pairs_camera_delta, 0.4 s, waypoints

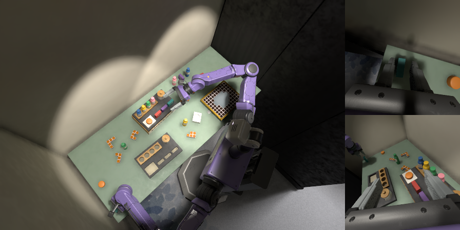R -20 -76 1306, -81 55 22, -43 -80 42, 94. L -317 535 1237, -35 65 68, -75 -62 21, 35. Base. Camera 1444, 5 -37 -93

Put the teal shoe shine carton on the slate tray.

R: position x=+0 y=+0 z=+0 | L: position x=+0 y=+2 z=+2 rotation rx=+0.2 ry=+0.0 rz=-0.7 | base forward=+0 left=+0 turn_left=+0.0
